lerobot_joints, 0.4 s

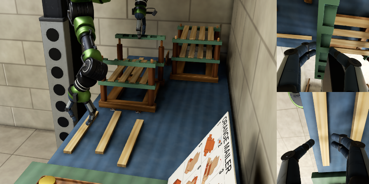R joints 62 -23 92 -34 -90 -55, 99 -390 57, 0 0 -100, 100 -1 0, 42, tips 0 -30 145, 12 29 146, -12 29 147. L joints -5 -35 137 38 -97 101, 236 144 278, -1 3 -100, 0 -100 -3, 28, tips 0 22 144, 12 -23 146, -12 -23 147. Torso joints 816. Base. Camera 539 -1405 688, -18 89 -43, 98 20 0
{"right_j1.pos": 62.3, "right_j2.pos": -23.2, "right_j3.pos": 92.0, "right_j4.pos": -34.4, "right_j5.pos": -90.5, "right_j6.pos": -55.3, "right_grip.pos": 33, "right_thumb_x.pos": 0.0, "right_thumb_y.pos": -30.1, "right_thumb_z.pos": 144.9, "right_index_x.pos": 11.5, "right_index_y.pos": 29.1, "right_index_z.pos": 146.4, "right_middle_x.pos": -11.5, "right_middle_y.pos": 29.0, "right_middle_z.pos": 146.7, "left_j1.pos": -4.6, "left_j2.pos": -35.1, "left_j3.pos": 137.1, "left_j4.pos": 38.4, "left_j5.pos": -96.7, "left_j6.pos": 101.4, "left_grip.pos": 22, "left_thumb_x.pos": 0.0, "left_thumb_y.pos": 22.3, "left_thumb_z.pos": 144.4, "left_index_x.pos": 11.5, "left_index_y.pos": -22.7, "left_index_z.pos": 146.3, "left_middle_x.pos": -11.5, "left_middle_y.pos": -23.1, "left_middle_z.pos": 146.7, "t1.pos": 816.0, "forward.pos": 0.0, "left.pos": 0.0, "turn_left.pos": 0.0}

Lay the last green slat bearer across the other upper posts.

{"right_j1.pos": 62.0, "right_j2.pos": -20.4, "right_j3.pos": 83.4, "right_j4.pos": -34.4, "right_j5.pos": -85.7, "right_j6.pos": -51.8, "right_grip.pos": 32, "right_thumb_x.pos": 0.0, "right_thumb_y.pos": -29.3, "right_thumb_z.pos": 145.3, "right_index_x.pos": 11.5, "right_index_y.pos": 28.4, "right_index_z.pos": 146.4, "right_middle_x.pos": -11.5, "right_middle_y.pos": 28.3, "right_middle_z.pos": 146.6, "left_j1.pos": -6.1, "left_j2.pos": -34.9, "left_j3.pos": 132.7, "left_j4.pos": 37.0, "left_j5.pos": -93.2, "left_j6.pos": 101.2, "left_grip.pos": 10, "left_thumb_x.pos": 0.0, "left_thumb_y.pos": 2.3, "left_thumb_z.pos": 137.4, "left_index_x.pos": 11.5, "left_index_y.pos": -5.8, "left_index_z.pos": 140.4, "left_middle_x.pos": -11.5, "left_middle_y.pos": -5.2, "left_middle_z.pos": 140.7, "t1.pos": 816.0, "forward.pos": 0.0, "left.pos": -0.1, "turn_left.pos": 0.0}
